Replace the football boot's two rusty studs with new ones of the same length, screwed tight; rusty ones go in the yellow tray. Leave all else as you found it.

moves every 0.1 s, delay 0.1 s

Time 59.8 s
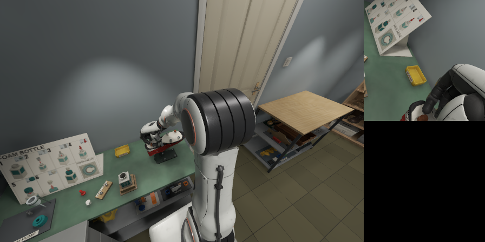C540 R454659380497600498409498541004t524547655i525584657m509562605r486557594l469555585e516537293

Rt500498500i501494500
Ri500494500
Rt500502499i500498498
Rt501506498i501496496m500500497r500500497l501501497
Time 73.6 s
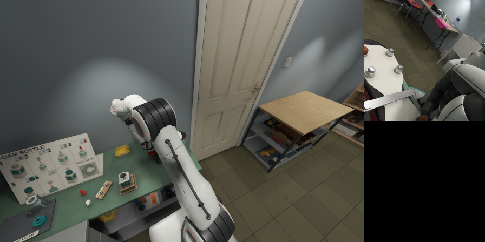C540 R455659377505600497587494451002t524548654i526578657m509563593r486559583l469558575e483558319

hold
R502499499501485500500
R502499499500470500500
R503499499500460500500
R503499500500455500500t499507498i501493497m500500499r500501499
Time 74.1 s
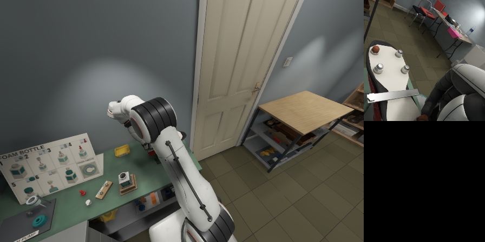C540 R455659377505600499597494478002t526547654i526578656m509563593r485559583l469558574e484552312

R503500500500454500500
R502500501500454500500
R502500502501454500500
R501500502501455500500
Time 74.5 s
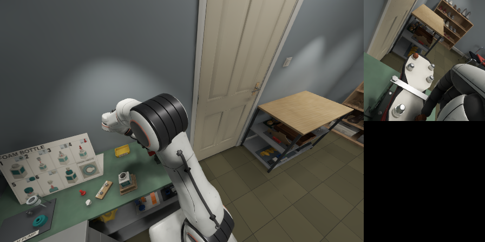C540 R456659378505600502589495545001t525548655i526579657m509563592r486560582l469558574e494542298

R501500501500457500500
R501500502500459501500t499507497i502492496m500501498r500501498l500501499
R501500502501460501500
R500501501501463501500
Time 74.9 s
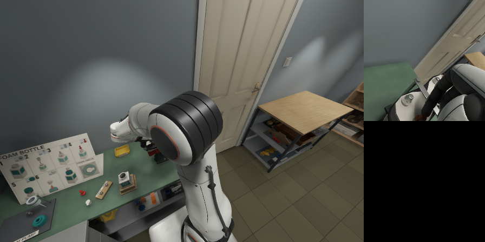C540 R456659379503600504544495589002t526548655i526579657m509564590r486560581l469559574e508536287

R499501501499472500500
R498500501497481499500
R498500500498491499500
R498499499
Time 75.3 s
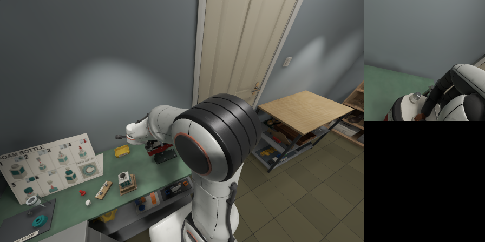C540 R456659379502600502508497600001t524549654i526579657m509564590r486561581l469559573e514535282

R498497499500500500500
R498495499
R499493499m500500499r500501498l500500499
R499490499501501501500i502489494
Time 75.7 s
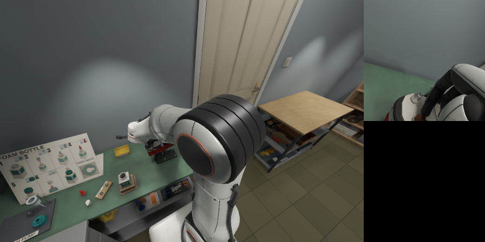C540 R456658379503600502507498600000t524551654i526580658m509564590r486561581l469559573e514535282

R499488499502501502500
R500489499t500504499i501490495l501500500
R501493499t501504499
Ri500496499
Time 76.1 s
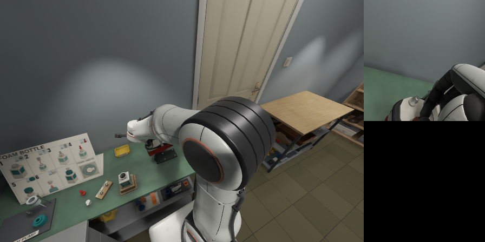C540 R455654379501600504507496600000t524554652i527571654m509564589r486561579l469559572e517535280

R501499501t501505499
hold
Rr499500500
Rt501500499i500501499m500500503r500499502l501499502
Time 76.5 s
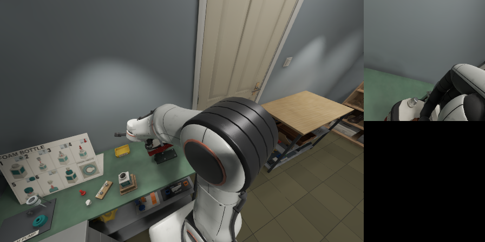C540 R456654379501600504508496600000t524555653i527572655m509564589r486561579l469559572e517535280

Rt500493502i498511501m500498510r500498505l501498504
Rt500488502i497518501m500500510r500497511l501497509
Rt500489502i498516502m500499512r500498507l501498506
Rl500499503
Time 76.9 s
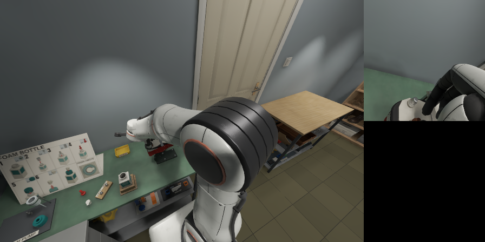C540 R456654379501600504508496600010t524545655i525589656m509563600r486558589l469556580e516535280

Ri500502500r500500503l500500502
Rm500500502
Rr500500503l501500502
Rr500500502l501500502
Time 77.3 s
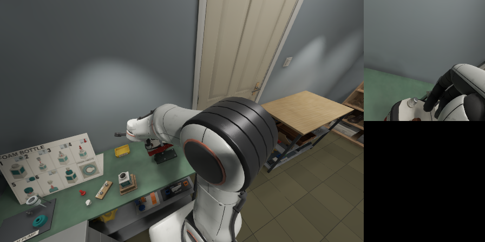C540 R456654379501600504508496600013t524542655i525591657m509562605r486558592l470556583e516535280

R501498499r500499502l501500502
R501492500501500501500
R501486501
R501489501
R501496500501500500500
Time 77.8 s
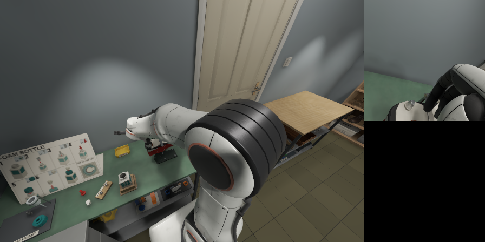C540 R456650380500600505508495600013t524542655i525591657m509562605r486557594l470556584e518534278

hold
hold
R501499500500509500500
R501499499500520500500
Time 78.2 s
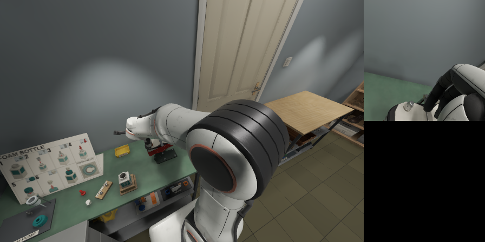C540 R456650380500600506513494599013t524542655i525591657m509562605r486557594l470556584e517535278

R499499499500528500500
R499500499500533500500
R500500499500536499500
R500500498499539499500
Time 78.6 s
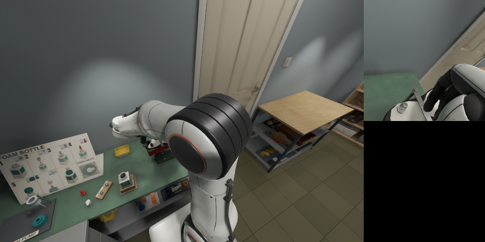C540 R456649379502600505556494582013t524542655i525591657m509562605r486557594l470556584e508536286

R499500498499540499500
R499500499499540499500
R499501499499541500500
R499501499499542500500
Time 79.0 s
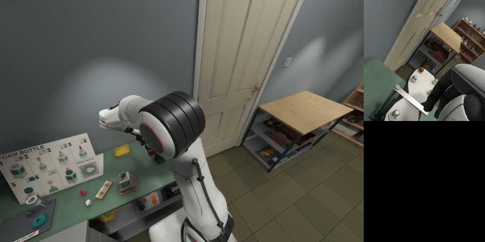C540 R455649378504600503593495536013t524542655i525591657m509562605r486557594l470556584e494543298

R500500499499542499500
R500500499499541500500
R499500499500541500500
R500500499500538500500
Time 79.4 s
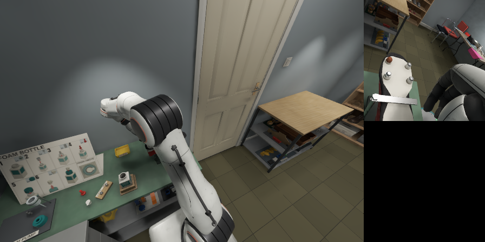C540 R455649378505600500597495475013t524542655i525591657m509562606r486557594l470556584e485552312

R500500499499531500500
R501500500499523501500
R501500500499512501500
hold
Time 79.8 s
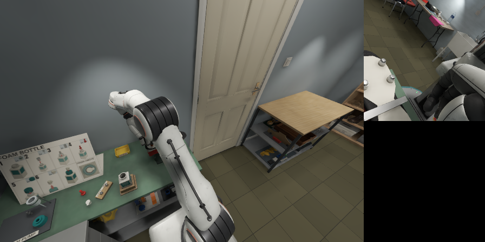C540 R454650378505600497582494444013t524542655i525591657m509562606r486557594l470556584e484556318

R501499499500500500500
hold
R501500499
R501504499
R502509498
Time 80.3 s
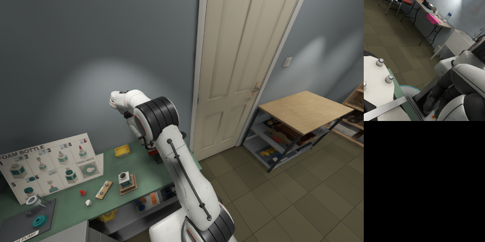C540 R454650378505600497582494444013t524542655i525591657m509562606r486557594l470556584e484557319

R502513499
R501515499
R501514499
R501511499
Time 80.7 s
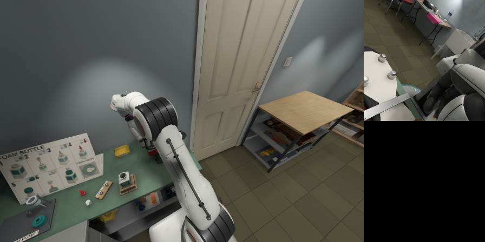C540 R455656377505600497582494444013t524542655i525591657m509562606r486557594l470556584e483558320

R502507499
R502505500
hold
hold
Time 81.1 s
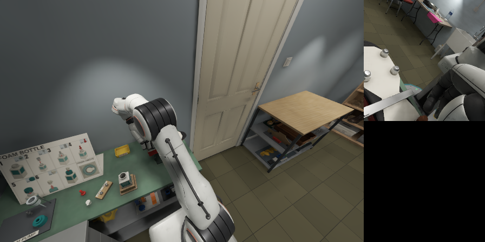C540 R455660377505600497582494444013t524542655i525591657m509562606r486557594l470556584e483559320

Rt500503500i500497500
Rt500505500i500495500
Ri500495500
Rt500503500i501495500
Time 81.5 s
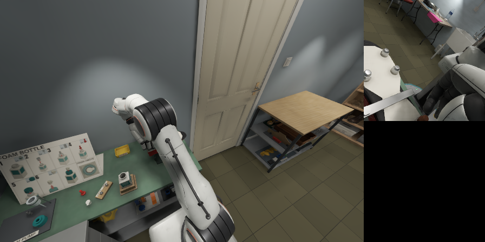C540 R455659377505600497582494444007t524546655i525587657m509562605r486557594l470556584e483559320

Rt500498500i501495500
R501499499i501495500
Ri500495500
Ri500495500
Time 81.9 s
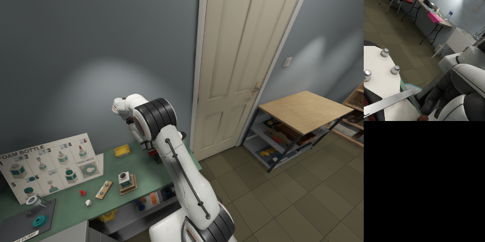C540 R455659377505600497582494444005t524545655i526581657m509562606r486557594l470556584e483558320

Ri500495500
Rt500502499i500499499
Rt500505499i500498498m500500499r500500499l500500499
Rt500507498i501495497m500500496r500500496l500500497
Rt501507498i501494497m500499495l501500496
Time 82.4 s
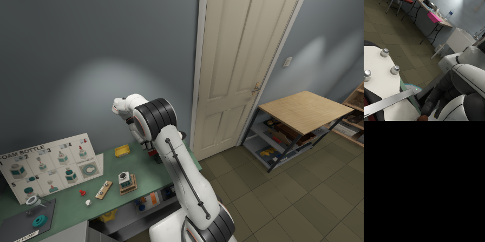C540 R455659377505600497582494444002t524547654i526579657m509562604r486557592l470556583e483558320

Rm500500495r500500496l501501496
Rt501507498i502493497m500500495r500500496l501501496
Rm500500495r500500496
Rm500500496r500501496l500501497
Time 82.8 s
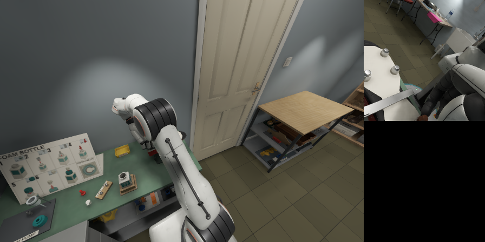C540 R455659377505600497582494444001t525548655i527579657m509562597r486557587l470557578e483558320

Ri501492496m500500496r500501496l500501497
Rt500508497m500500496r500501496l500501497
Rm500500496r499501496l500501497
Rm500501497r499501497
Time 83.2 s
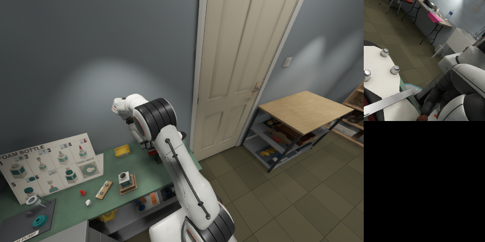C540 R455659377505600497582494444001t525548655i527579657m509562592r486558582l469558574e483558320

hold
Rm500502498r500502499l500501499
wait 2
R502500500500487500500r499502499
R502500500500473500500
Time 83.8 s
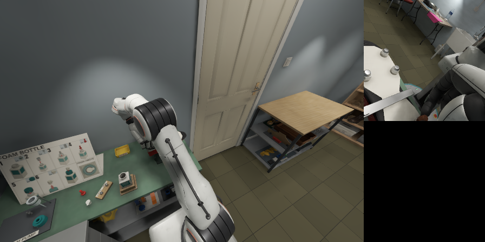C540 R455659377505600497584494445002t524548655i527579657m509564589r486560580l469560572e483558319

R503500499500464500500
R503500500500460500500
R503500500500458500500
R503500501500457500500
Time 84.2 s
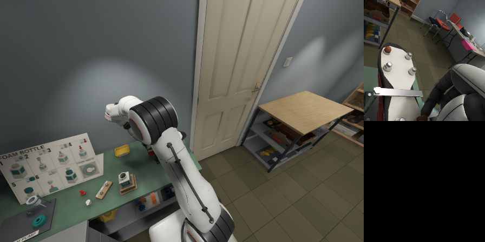C540 R455659378505600500600495496003t527547655i526579657m509564589r485561579l468560572e486550308

R503501501500457500500
R503501501500458500500
R503500500500459500500
R503500500501460500500
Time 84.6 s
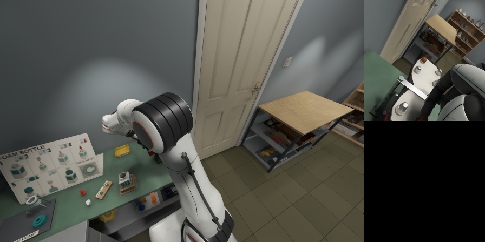C540 R456659379504600502583495556002t527548655i527578657m509564589r485561579l468560572e496541296

R503500500501461500500
R503501500501463500500
R502501500500464500500
R503501500500467501500
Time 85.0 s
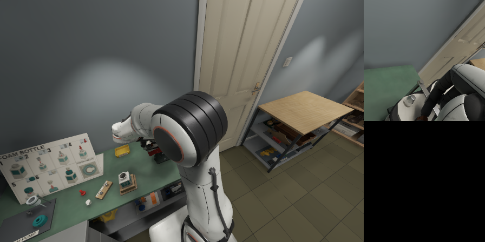C540 R455659380503600505540495592003t530547655i526579657m509564589r485561579l468560572e509536286

R504501500499475500500t494508496
R504500500497485499500
R504500499498493499500
R505498499
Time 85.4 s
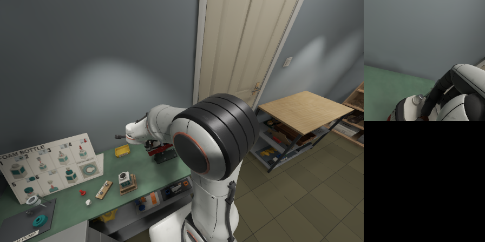C540 R455659380502600502509498600002t531548655i526579658m509564589r485561579l468560572e513535283

R505497499t491507496i501491495
R505495499500500500500
R505491499
R506488499501500501500i502490494
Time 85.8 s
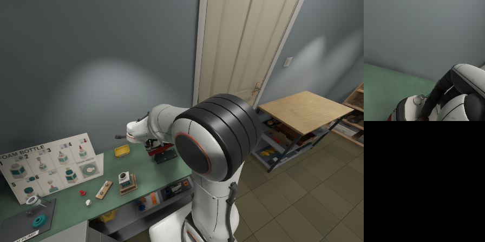C540 R456657379503600502508498600002t524548655i526578657m509564589r485561579l468560572e514535282

R503489499502500502500t499506497i502492496
R501491500t501505498i501494497
R500493500t502506498
R501497500
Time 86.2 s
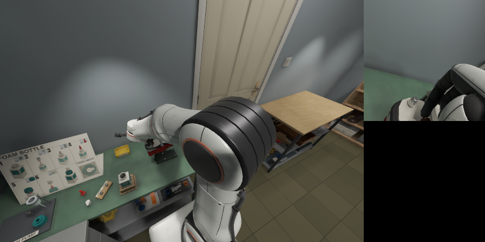C540 R456654380501600504508496600002t522547655i526578657m509564589r485561579l468560572e516535280

hold
Rt501507497
R499499500500500501500i501494496
R491497503502502503500
R481495507503504505500
